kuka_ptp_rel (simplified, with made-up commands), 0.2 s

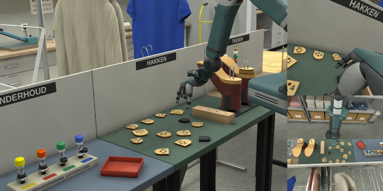R joints -22 43 121 -25 30, 538 229 923, 1 33 -94, 100 -3 0, 51, tips 15 2 124, 15 92 125, 6 43 74. Torso joints 738. Base. Camera -924 1005 1440, 89 -36 -28, -39 -92 -4

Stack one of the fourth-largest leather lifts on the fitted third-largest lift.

PTP_REL {A1 -4.80, A2 5.30, A3 -3.87, A4 -1.09, A5 -1.27}
GRIP(51.5)
